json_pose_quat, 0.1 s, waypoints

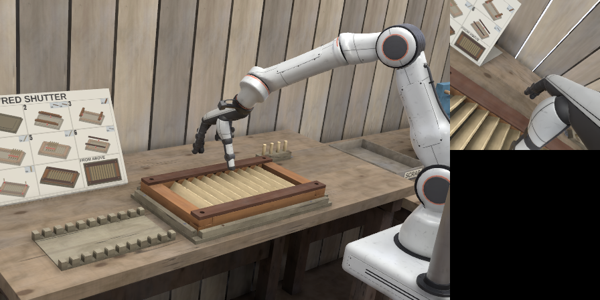R 706 198 104, -2 0 -100, 100 -1 -2, 136, tips 21 -15 175, 34 149 177, 9 149 178, -14 57 94, -30 55 84. Base. Camera -585 1319 725, 70 -63 -33, -64 -76 11
{"arm": {"position": [0.706, 0.198, 0.104], "rotation": [0.007, -0.710, -0.704, 0.006], "gripper": 0.136, "thumb": [0.021, -0.015, 0.175], "index": [0.034, 0.149, 0.177], "middle": [0.009, 0.149, 0.178], "ring": [-0.014, 0.057, 0.094], "little": [-0.030, 0.055, 0.084]}, "base": [0.000, 0.000, 0.000]}

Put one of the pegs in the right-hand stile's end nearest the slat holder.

{"arm": {"position": [0.711, 0.173, 0.108], "rotation": [0.002, -0.712, -0.702, 0.001], "gripper": 0.123, "thumb": [0.021, -0.003, 0.176], "index": [0.034, 0.139, 0.178], "middle": [0.009, 0.138, 0.178], "ring": [-0.014, 0.058, 0.092]}, "base": [0.000, -0.001, 0.000]}
